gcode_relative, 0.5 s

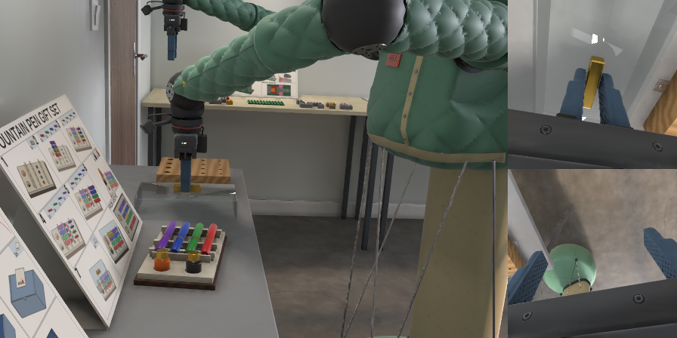R 551 -633 305, 0 0 -100, -34 -94 0, 110. L 696 -42 62, -1 0 -100, -35 -94 0, 17. Camera 1089 1123 422, -42 -87 -25, -91 42 5

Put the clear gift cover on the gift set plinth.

T1 G91 G1 X0.1 Y0.0 Z0.0
T2 G91 G1 X0.0 Y0.3 Z11.1 A0.0 B0.0 C0.0 S0.5
